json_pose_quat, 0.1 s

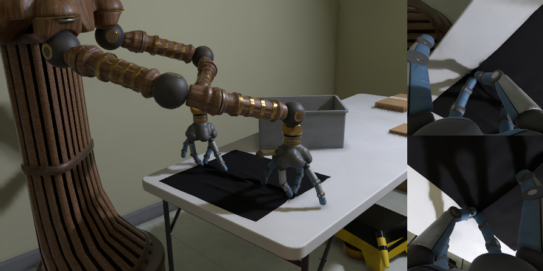R 854 -259 759, 0 0 -100, 63 78 0, 0, tips 0 -9 179, 122 0 173, 0 10 179, -122 0 173. L 505 16 759, 0 0 -100, 62 78 0, 0, tips 0 11 179, 122 0 174, 0 -9 179, -126 0 173. Camera 749 -1613 1424, -13 94 -32, 99 12 -5
{"right": {"position": [0.854, -0.259, 0.759], "rotation": [0.003, 0.332, 0.943, -0.001], "gripper": 0.000, "thumb": [0.000, -0.009, 0.179], "index": [0.122, 0.000, 0.173], "middle": [0.000, 0.010, 0.179], "ring": [-0.122, 0.000, 0.173]}, "left": {"position": [0.505, 0.016, 0.759], "rotation": [0.000, 0.329, 0.944, -0.001], "gripper": 0.000, "thumb": [0.000, 0.011, 0.179], "index": [0.122, 0.000, 0.174], "middle": [0.000, -0.009, 0.179], "ring": [-0.126, 0.000, 0.173]}}

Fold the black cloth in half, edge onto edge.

{"right": {"position": [0.853, -0.258, 0.767], "rotation": [0.001, 0.332, 0.943, -0.002], "thumb": [0.000, 0.008, 0.168], "index": [0.117, 0.000, 0.176], "middle": [0.000, -0.015, 0.162], "ring": [-0.117, 0.000, 0.176]}, "left": {"position": [0.506, 0.017, 0.767], "rotation": [0.000, 0.329, 0.944, 0.000], "thumb": [0.000, -0.006, 0.168], "index": [0.116, 0.000, 0.177], "middle": [0.000, 0.017, 0.162], "ring": [-0.129, 0.000, 0.171]}}
